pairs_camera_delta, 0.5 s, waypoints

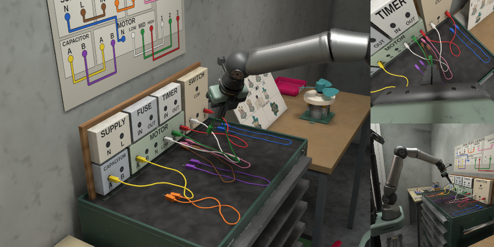R 104 -32 1404, -18 56 81, 92 -19 34, 2. Camera 1732, -3 -90 -43

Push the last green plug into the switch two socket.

position x=+1 y=+0 z=+0 rotation rx=+0.0 ry=+0.2 rz=+0.0 grip=-2
